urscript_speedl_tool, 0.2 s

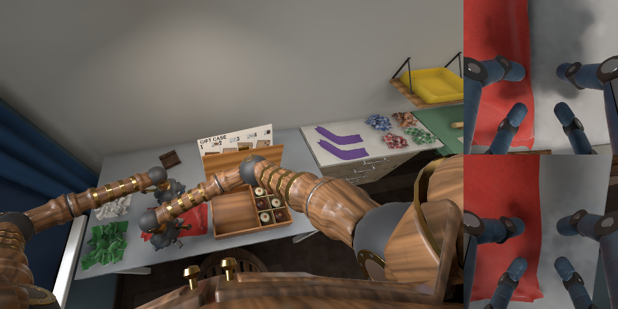R -287 959 169, 1 100 0, -64 0 -77, 60, tips 0 -40 179, 40 0 179, 0 40 179, -40 0 179. L -305 959 349, 1 100 0, -77 0 64, 60, tips 0 40 179, 40 0 179, 0 -40 178, -39 0 179. Base. Camera 1010, 0 83 56, 100 0 0

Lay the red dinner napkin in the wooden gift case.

speedl(in_tool([-0.008, 0.001, 0.009, 0.00, 0.00, 0.00]), a=5) # right
rq_move(175) # right
set_thumb([0.000, 0.000, 0.000]) # right
set_index([0.000, 0.000, 0.000]) # right
set_middle([0.000, 0.000, 0.000]) # right
set_ring([0.000, 0.000, 0.000]) # right
speedl(in_tool([-0.003, -0.002, 0.001, 0.00, 0.00, 0.00]), a=5) # left
rq_move(177) # left
set_thumb([0.000, 0.000, 0.000]) # left
set_index([0.000, 0.000, 0.000]) # left
set_middle([0.000, 0.000, 0.000]) # left
set_ring([0.000, 0.000, 0.000]) # left
set_base([0.000, 0.000, 0.00])
